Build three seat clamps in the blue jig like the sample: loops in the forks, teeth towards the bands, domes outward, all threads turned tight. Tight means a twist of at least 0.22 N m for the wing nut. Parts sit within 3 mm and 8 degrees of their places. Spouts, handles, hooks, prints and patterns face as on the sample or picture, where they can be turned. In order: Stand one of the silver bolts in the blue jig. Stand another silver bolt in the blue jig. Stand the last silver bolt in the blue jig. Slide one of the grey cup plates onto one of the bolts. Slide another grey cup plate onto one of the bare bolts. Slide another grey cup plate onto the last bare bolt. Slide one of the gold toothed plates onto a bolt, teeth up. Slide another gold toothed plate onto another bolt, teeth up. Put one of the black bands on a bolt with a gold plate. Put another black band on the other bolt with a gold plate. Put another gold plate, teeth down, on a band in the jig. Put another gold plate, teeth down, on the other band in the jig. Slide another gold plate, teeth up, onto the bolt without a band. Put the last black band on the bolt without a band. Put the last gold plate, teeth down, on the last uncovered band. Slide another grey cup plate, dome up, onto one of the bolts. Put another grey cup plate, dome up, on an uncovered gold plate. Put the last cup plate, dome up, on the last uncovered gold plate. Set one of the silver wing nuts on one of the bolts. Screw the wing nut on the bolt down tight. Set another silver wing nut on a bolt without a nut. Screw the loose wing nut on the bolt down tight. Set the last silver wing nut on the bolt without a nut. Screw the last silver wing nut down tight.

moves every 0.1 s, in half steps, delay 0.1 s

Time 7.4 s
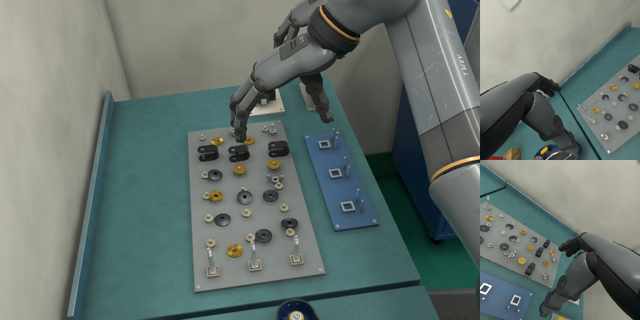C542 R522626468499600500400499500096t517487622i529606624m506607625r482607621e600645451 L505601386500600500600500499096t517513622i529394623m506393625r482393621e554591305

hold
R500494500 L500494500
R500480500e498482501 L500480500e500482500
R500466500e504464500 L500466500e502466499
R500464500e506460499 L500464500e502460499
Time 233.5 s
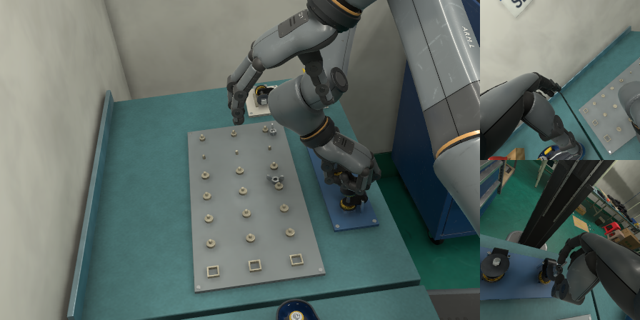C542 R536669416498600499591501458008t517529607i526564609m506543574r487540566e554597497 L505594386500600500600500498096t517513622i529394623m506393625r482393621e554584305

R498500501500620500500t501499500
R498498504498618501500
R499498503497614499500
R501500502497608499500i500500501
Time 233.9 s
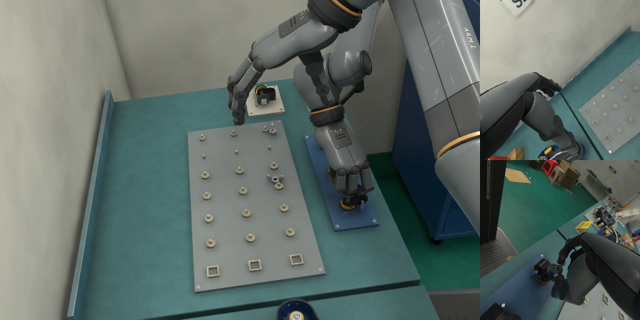C542 R535669417499600501516501401009t517528607i526564609m506543574r487540566e574599516 L505594386500600500600500498096t517513622i529394623m506393625r482393621e554584305

R503498501497604499500e611572511
R503498501498606501500t501500501
R501500502498612501500
R502500503499620503500
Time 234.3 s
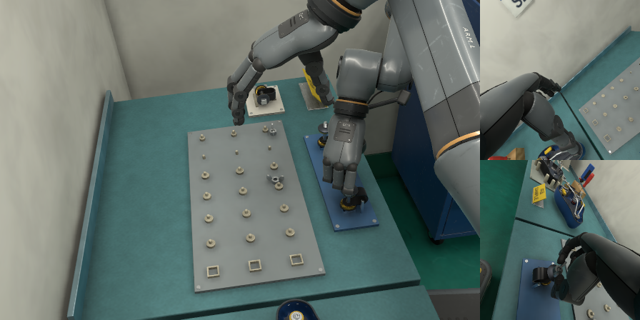C542 R535669417500600500443500418009t517528608i525564610m506543574r487540566e597617513 L505594386500600500600500499096t517513622i529394623m506393625r482393621e554584305

R502500503501622502500t501501500
R502500503500622500500
R502500503500622500500i500500499e561564367
R503498501501592502500
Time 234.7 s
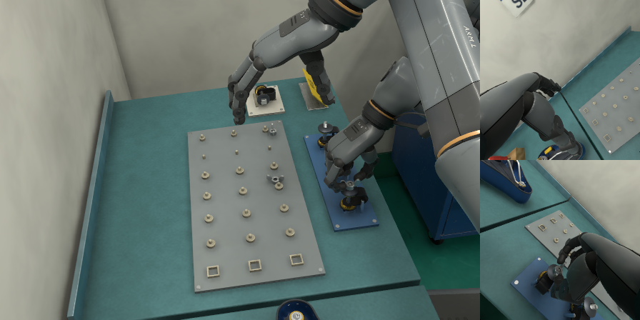C542 R536669417500600498402499480009t517528608i525564610m506543574r487540566e613632496 L506594386500600500600500499096t517513622i529394623m506393625r482393621e554584305

R500494500501506502500
R496492500501424502500t501501499
R495490503501388502500e444440625
R497488502501382502500t500500499e418422625
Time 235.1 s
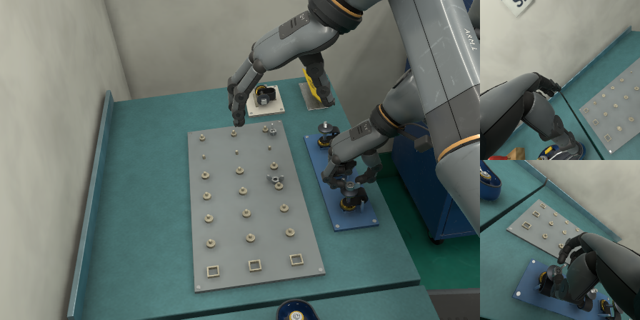C542 R536668417499600499402499481008t518529608i526564609m506543574r487540566e611630499 L506594385500600500600500499096t517513622i529394623m506393625r482393621e555584305

R497488499500380500500t499500500
R497488495500382500500
R497486495500388500500
R498488497499392498500
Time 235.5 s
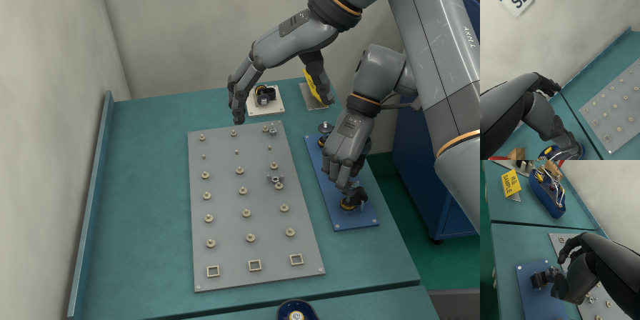C542 R535666417498600500451499413008t517529607i526564609m506543574r487540566e588609517 L505594386500600500600500499096t517513622i529394623m506393625r482393621e554584305

R499492498499392498500e388416499
R499496498499392498500e403446473
R502498496499388498500
R503496493499382498500
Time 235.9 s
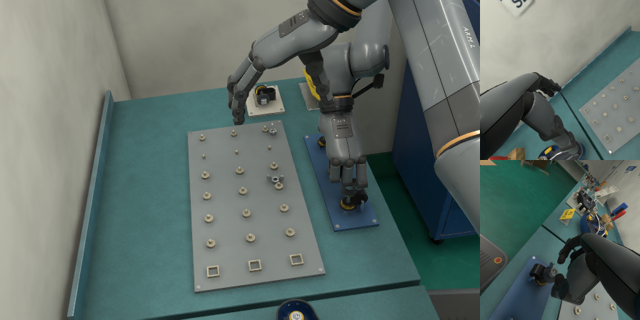C542 R535665417498600500527501404008t517529607i526564609m506543574r487540566e567597513 L505594386500600500600500499096t517513622i529394623m506393625r482393621e554584305

R506496494499380498500
R504496495501380497500
R505498497502380499500
R505498497501380502500e439482411
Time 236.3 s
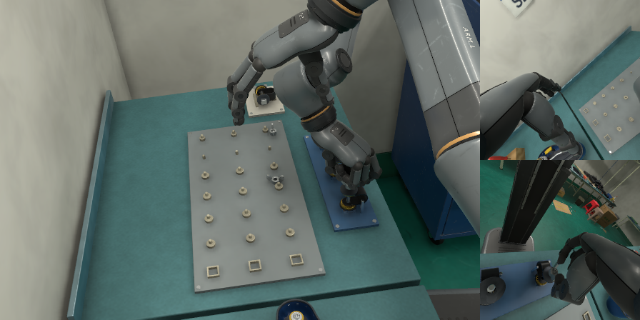C542 R535665416498600499591501459008t517529607i526564609m506543574r487540566e552596496 L505594386500600500600500499096t517513622i529394623m506393625r482393621e554584305

R506506499501380502500
R506512501503388501500e460484421
R503518501502460499500
R497518499502552499500
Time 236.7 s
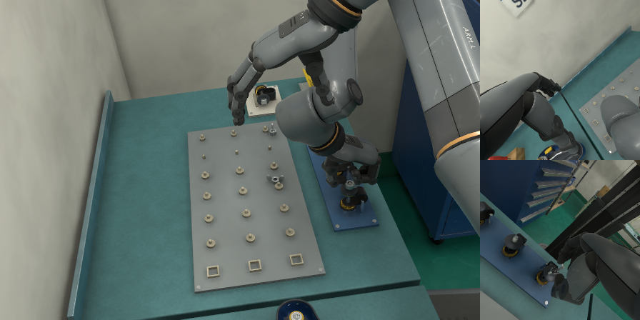C542 R537666415498600499593502537008t517529607i526564609m506543574r487540566e544593483 L505594386500600500600500499096t517513622i529394623m506393625r482393621e554584305

R497514502502604499500
R498506504499616498500e553526580
R497500502497620499500
R498500501499620498500
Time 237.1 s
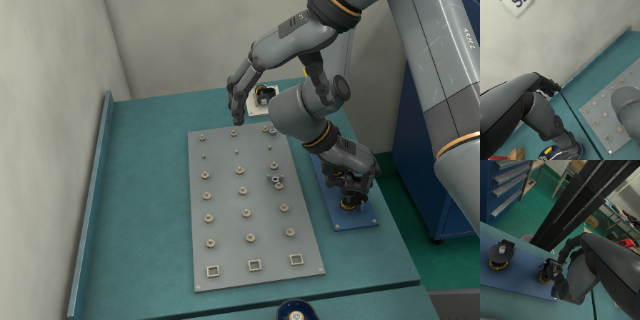C542 R536669415498600499597501476008t517529607i526564609m506543574r487540566e551597493 L505594386500600500600500499096t517513622i529394623m506393625r482393621e554584305

R498500501499620498500
R497500502499620498500
R498500504497616499500t501500500
R499498503498612501500i500500501
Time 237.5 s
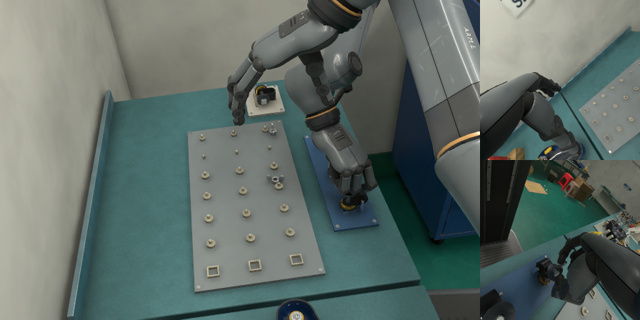C542 R535669416499600500534501406008t517529607i526564609m506543574r487540566e570599514 L505594386500600500600500498096t517513622i529394623m506393625r482393621e555584305

R503498501498608501500
R503498501498608501500i500499501e615576506
R503500501498610501500
R503500501498616501500
